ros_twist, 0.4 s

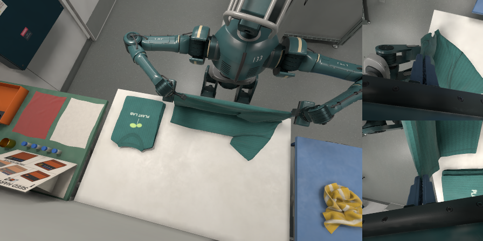R 251 -314 1032, -42 0 -91, 91 0 -42, 4. L 243 321 1031, -42 0 -91, 91 0 -42, 3. Base. Camera 706 -107 1886, -33 -14 -93, -23 97 -6

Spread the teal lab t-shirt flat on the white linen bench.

right_twist: {linear: {x: 0.068, y: 0.001, z: -0.051}, angular: {x: 0.01, y: 0.02, z: 0.00}}
right_gripper: {position: 0.001}
left_twist: {linear: {x: 0.069, y: 0.000, z: -0.052}, angular: {x: 0.00, y: 0.04, z: 0.00}}
left_gripper: {position: 0.001}
cmd_vel: {linear: {x: 0.000, y: 0.000}, angular: {z: 0.000}}
